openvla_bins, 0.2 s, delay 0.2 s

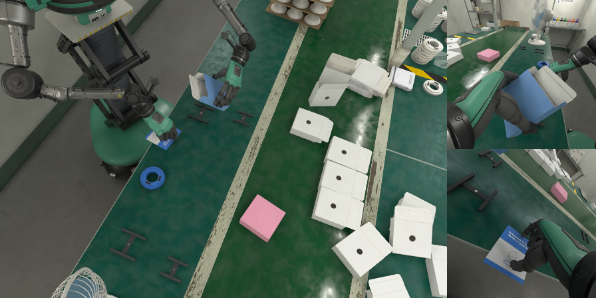R -228 -58 1204, -12 47 87, 89 45 -12, 41, tips 15 8 125, 15 85 125, 6 44 74, -10 40 66, -21 39 59. L -37 -221 1187, -68 51 52, -16 -81 57, 96, tips 16 17 120, 21 -112 121, 4 -109 124, -13 -106 122, -28 -103 103. Base. Camera 1039, 6 -50 -86

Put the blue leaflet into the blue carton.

128 128 128 128 128 128 108 128 128 128 128 128 128 128 128 128 128 128 128 128 128 128 128 128 128 128 128 128 255 128 128 128 128 128 128 128 128 128 128 128 128 128 128 128 128 128 128
